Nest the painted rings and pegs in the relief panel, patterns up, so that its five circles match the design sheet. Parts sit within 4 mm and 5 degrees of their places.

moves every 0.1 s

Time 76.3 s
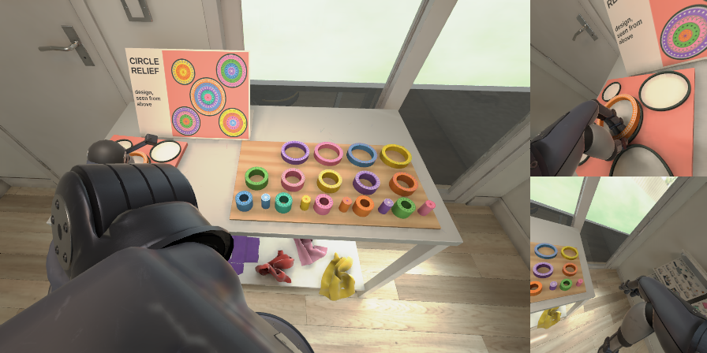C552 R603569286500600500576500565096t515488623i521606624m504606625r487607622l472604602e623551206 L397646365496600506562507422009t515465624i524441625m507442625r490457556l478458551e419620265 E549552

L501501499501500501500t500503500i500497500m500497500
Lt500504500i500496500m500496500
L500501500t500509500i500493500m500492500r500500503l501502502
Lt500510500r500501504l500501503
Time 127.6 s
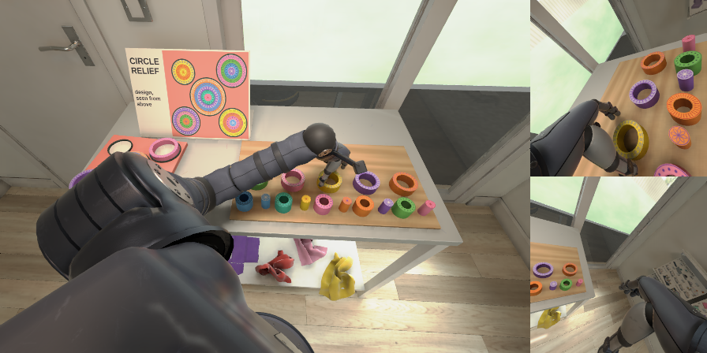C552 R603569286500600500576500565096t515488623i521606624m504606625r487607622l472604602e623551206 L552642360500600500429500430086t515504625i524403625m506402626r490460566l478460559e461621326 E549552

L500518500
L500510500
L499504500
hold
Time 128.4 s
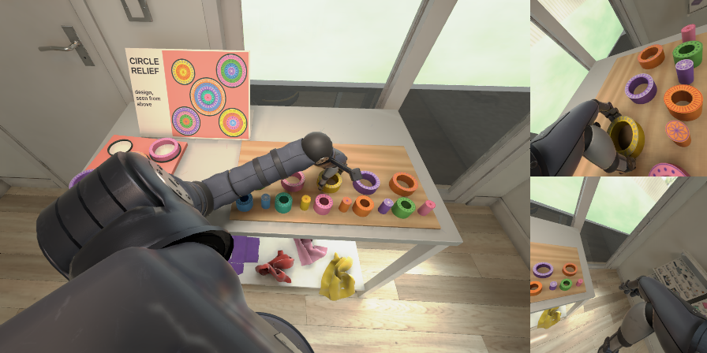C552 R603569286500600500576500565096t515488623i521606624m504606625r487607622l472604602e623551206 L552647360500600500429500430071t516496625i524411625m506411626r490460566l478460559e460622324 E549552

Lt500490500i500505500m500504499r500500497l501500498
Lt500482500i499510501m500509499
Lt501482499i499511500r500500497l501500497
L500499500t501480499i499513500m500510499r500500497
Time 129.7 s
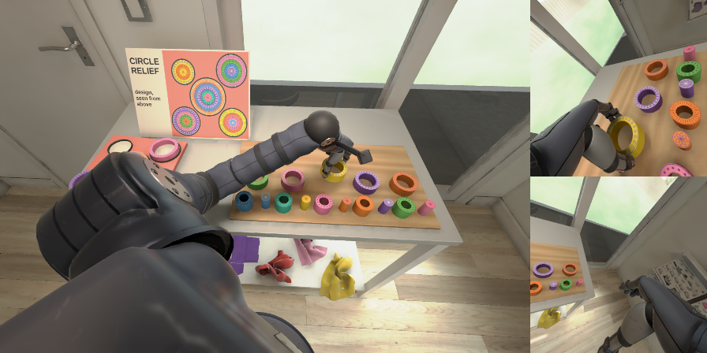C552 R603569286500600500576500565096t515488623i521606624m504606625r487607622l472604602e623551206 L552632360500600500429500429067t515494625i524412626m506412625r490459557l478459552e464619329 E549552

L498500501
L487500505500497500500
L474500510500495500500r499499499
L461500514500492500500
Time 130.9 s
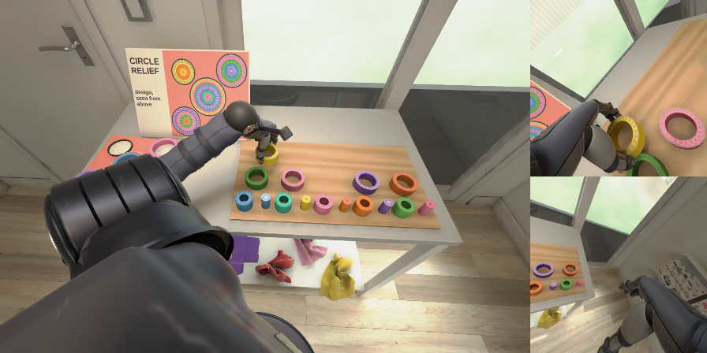C552 R603569286500600500576500565096t515488623i521606624m504606625r487607622l472604602e624551206 L500633378501600500461500408067t516494625i524412626m506412625r490458556l478458551e426613318 E549552

L448500514500488500500
L448501513500488500500
L447502513500488501500
L447501513500488501500
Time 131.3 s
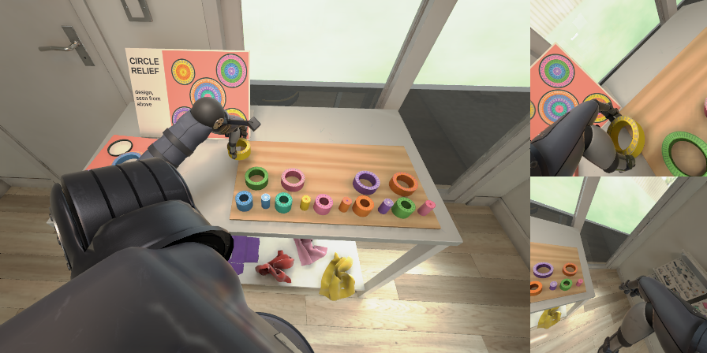C552 R603569286500600500576500565096t515488623i521606624m504606625r487607622l472604602e623551206 L477633384501600500478500402067t516494625i524412626m506412625r490458556l478458551e417612308 E549552

L447501512500488501500
L447501511500489500500
L446501511500489500500
L446501510500489501500e490495487
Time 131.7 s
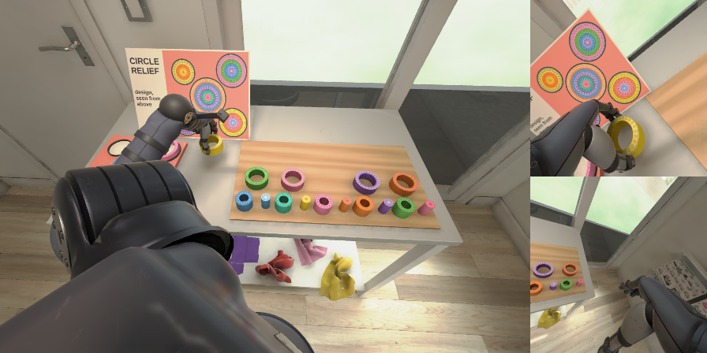C552 R603569286500600500576500565096t515488623i521606624m504606625r487607622l472604602e623551206 L454633389502600500495500400067t516494625i524412626m506412625r490458556l478458551e413611300 E549552

L447501510500490501500
L447501509500490500500
L446501509500490500500
L446501508500491500500
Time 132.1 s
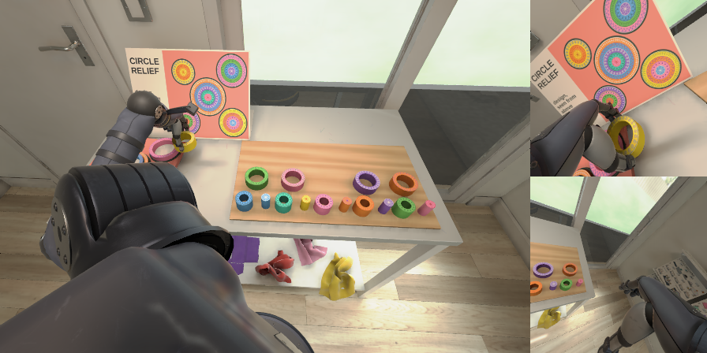C552 R603569286500600500576500565096t515488623i521606624m504606625r487607622l472604602e623551206 L431634393502600500509500400067t516494625i524412626m506412625r490458556l478458551e409610295 E549552

L446501507500491500500
L446500507500492501500
L446500506500492501500
L446501506500493501500
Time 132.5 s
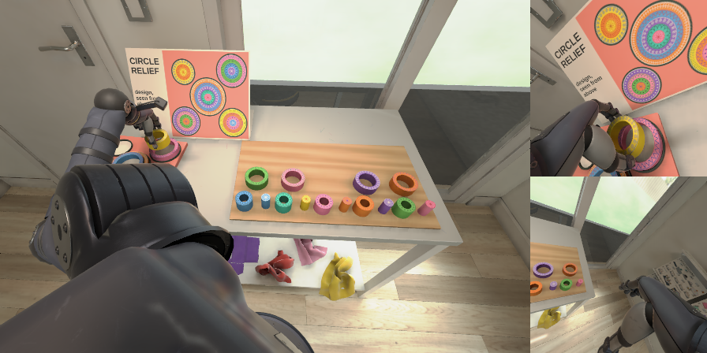C552 R603569286500600500576500565096t515488623i521606624m504606625r487607622l472604602e624551206 L408634395502600500521499402067t516494625i524412626m506412625r490458556l478458551e407607294 E549552

L446501506500493500500
L446500505501493500500
L446501504501494500500e492488505
L449502503500494501500
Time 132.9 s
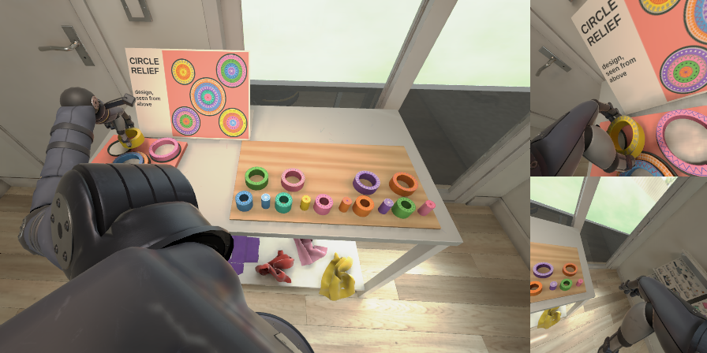C552 R603569286500600500576500565096t515488623i521606624m504606625r487607622l472604602e624551206 L384635398503600500530499405067t516494625i524412626m506412625r490458556l478458551e404603297 E549552

L455504502500495501500
L468510502500497501500
L480514501500498500500
L491510500
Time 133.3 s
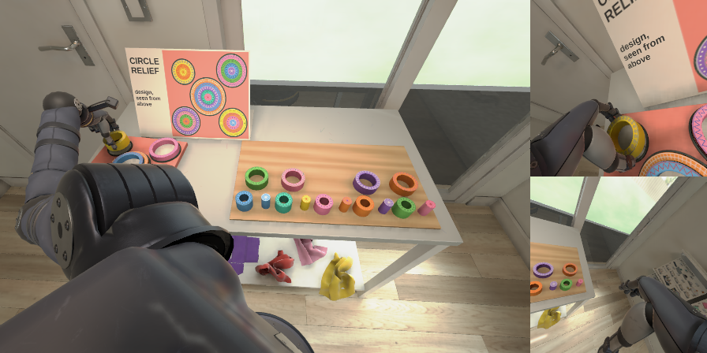C552 R603569286500600500576500565096t515488623i521606624m504606625r487607622l472604602e624551205 L372639398503600500534499406067t516494625i524412626m506412625r490458556l478458551e403600300 E549552

hold
L501500500501500501500
hold
L500500500
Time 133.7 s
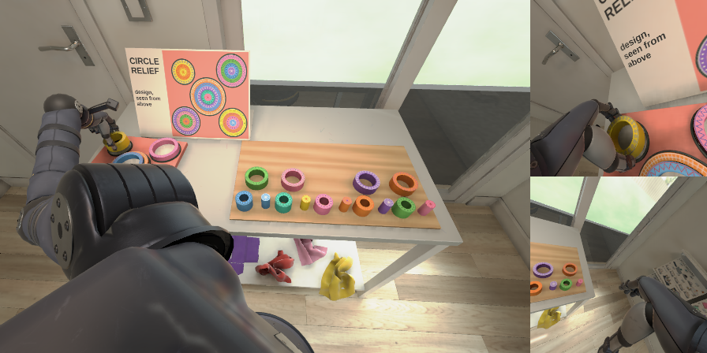C552 R603569286500600500576500565096t515488623i521606624m504606625r487607622l472604602e623551206 L372640398502600501534500406067t516494625i524412626m506412625r490458556l478458551e404601300 E549552

hold
L499503500
L499505499499500500500
L500505499497498499500
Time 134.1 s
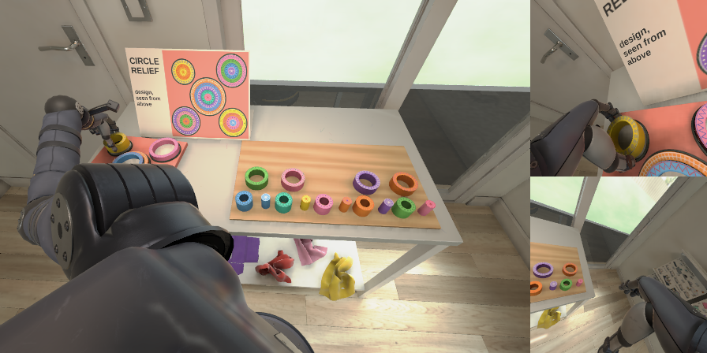C552 R603569286500600500576500565096t515488623i521606624m504606625r487607622l472604602e624551206 L372641398502600499535499406067t516494625i524412626m506412625r490458556l478458551e404601300 E549552

L500504500495496499500
L500503500496491499500
L500502500499486499500
L500502500501483500500
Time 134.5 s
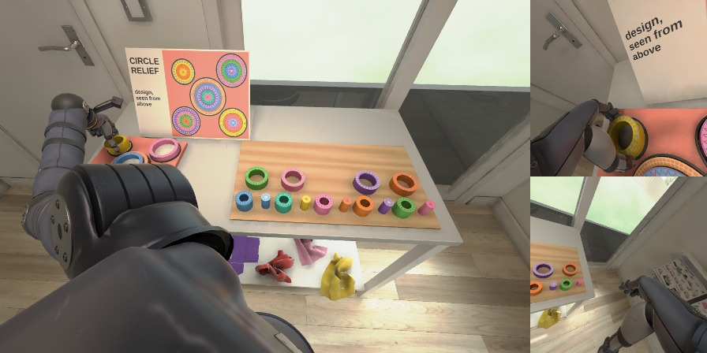C552 R603569286500600500576500565096t515488623i521606624m504606625r487607622l472604602e624551206 L372643398505600496549494413067t516494625i524412626m506412625r490458556l478458551e404600302 E549552

L500502500502483501500
L500502500502482502500
L501502500502483502500t500485500i499508500m500506500
L501501500502488502500t500495500i500503500m500502500
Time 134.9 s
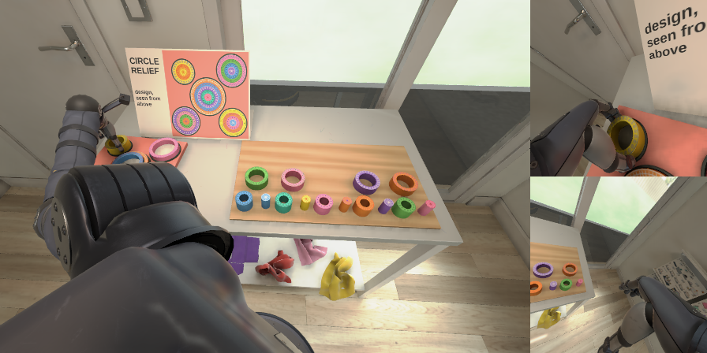C552 R603569286500600500576500565096t515488623i521606624m504606625r487607622l472604602e624551206 L372644398503600500569498428068t515495625i524412626m506412625r490458556l478458551e407604302 E549552

L501501499501493502500t500501500i500499500m500499500
Lt500502500i500498500m500498500
L500501500500499500500t500503500i500497500m500497500
Lt500504500i500496500m500496500
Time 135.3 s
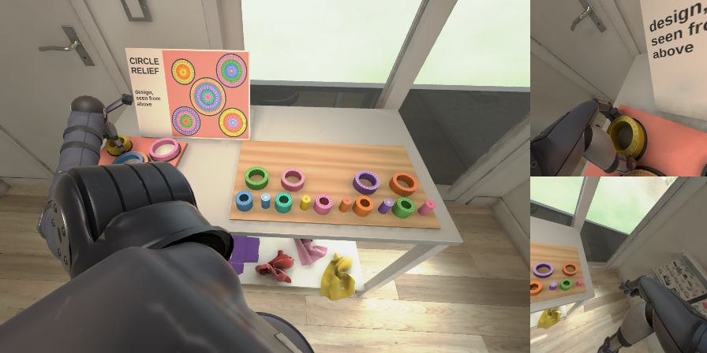C552 R603569286500600500576500565096t515488623i521606624m504606625r487607622l472604602e624551206 L372644398502600501572500431074t515498625i524409626m506410625r490458556l478458551e408605302 E549552

L500500500t500506500i500494500m500492500r500500503l501502503
Lm500494500r500501504l500501503
Lr500502507l500501504
L500498500i500499500r500500504
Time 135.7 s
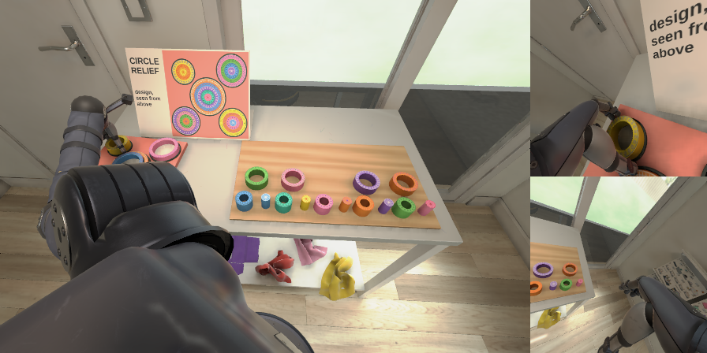C552 R603569286500600500576500565096t515488623i521606624m504606625r487607622l472604602e623551206 L372644398502600501572499431085t515503625i524403626m506403625r490459562l478459555e408605303 E549552

L501489500r500500504
L506479500500501500500l501502503
L523480499500504500500r500500502
L541487498500507500500r500500502l501501503e500504491
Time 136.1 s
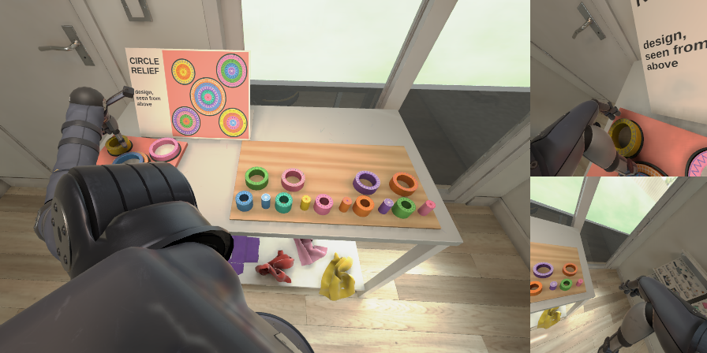C552 R603569286500600500576500565096t515488623i521606624m504606625r487607622l472604602e624551206 L378637398502600501570500428085t515503625i524403626m506403625r490459565l478461558e407604302 E549552

L552494497500509500500
L555499497499510500500r500501501
L556501496499511500500
L556501495500511500500
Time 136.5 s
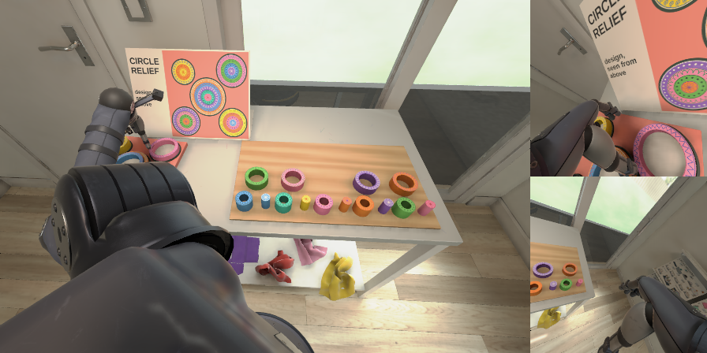C552 R603569286500600500576500565096t515488623i521606624m504606625r487607622l472604602e623551206 L402636396500600501558500419085t515503625i524403626m506403625r490460566l479461559e409608298 E549552

L555500494500512499500
L555501493499512499500e504505497
L555501492499512499500e503503499
L555500492500512500500
